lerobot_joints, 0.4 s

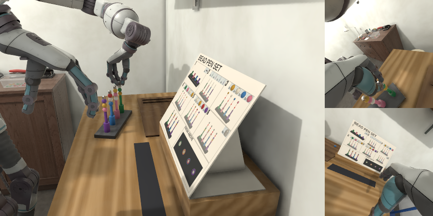R joints 67 85 -75 136 -136 60 -118, 489 -348 289, 0 0 -100, 100 0 0, 119, tips 21 -14 152, 30 130 154, 6 130 155. L joints 84 48 -99 101 98 -104 -145, 503 277 176, 0 -1 -100, 94 -34 0, 0, tips 24 -48 153, 34 -69 154, 8 -66 153. Torso joints 566. Base. Camera 721 -845 482, -1 93 -37, 100 1 -1
{"right_j1.pos": 66.6, "right_j2.pos": 85.3, "right_j3.pos": -74.8, "right_j4.pos": 135.8, "right_j5.pos": -135.5, "right_j6.pos": 60.4, "right_j7.pos": -117.6, "right_grip.pos": 100, "right_thumb_x.pos": 21.3, "right_thumb_y.pos": -13.6, "right_thumb_z.pos": 151.9, "right_index_x.pos": 29.9, "right_index_y.pos": 129.6, "right_index_z.pos": 153.6, "right_middle_x.pos": 5.7, "right_middle_y.pos": 130.3, "right_middle_z.pos": 154.5, "left_j1.pos": 83.7, "left_j2.pos": 48.5, "left_j3.pos": -98.6, "left_j4.pos": 101.5, "left_j5.pos": 98.2, "left_j6.pos": -103.9, "left_j7.pos": -145.1, "left_grip.pos": 0, "left_thumb_x.pos": 24.2, "left_thumb_y.pos": -48.4, "left_thumb_z.pos": 152.9, "left_index_x.pos": 33.8, "left_index_y.pos": -69.4, "left_index_z.pos": 154.2, "left_middle_x.pos": 8.0, "left_middle_y.pos": -66.5, "left_middle_z.pos": 152.7, "t1.pos": 566.0, "forward.pos": 0.0, "left.pos": 0.0, "turn_left.pos": 0.0}

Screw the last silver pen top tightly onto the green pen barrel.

{"right_j1.pos": 66.6, "right_j2.pos": 85.2, "right_j3.pos": -74.8, "right_j4.pos": 135.9, "right_j5.pos": -135.6, "right_j6.pos": 60.6, "right_j7.pos": -117.5, "right_grip.pos": 100, "right_thumb_x.pos": 21.2, "right_thumb_y.pos": -13.5, "right_thumb_z.pos": 151.9, "right_index_x.pos": 30.0, "right_index_y.pos": 129.5, "right_index_z.pos": 153.6, "right_middle_x.pos": 5.7, "right_middle_y.pos": 130.2, "right_middle_z.pos": 154.5, "left_j1.pos": 89.4, "left_j2.pos": 46.5, "left_j3.pos": -107.1, "left_j4.pos": 105.9, "left_j5.pos": 91.5, "left_j6.pos": -104.1, "left_j7.pos": -158.2, "left_grip.pos": 0, "left_thumb_x.pos": 21.8, "left_thumb_y.pos": -57.4, "left_thumb_z.pos": 150.0, "left_index_x.pos": 32.8, "left_index_y.pos": -65.3, "left_index_z.pos": 152.9, "left_middle_x.pos": 8.2, "left_middle_y.pos": -64.8, "left_middle_z.pos": 151.9, "t1.pos": 566.1, "forward.pos": 0.1, "left.pos": 0.0, "turn_left.pos": 0.0}
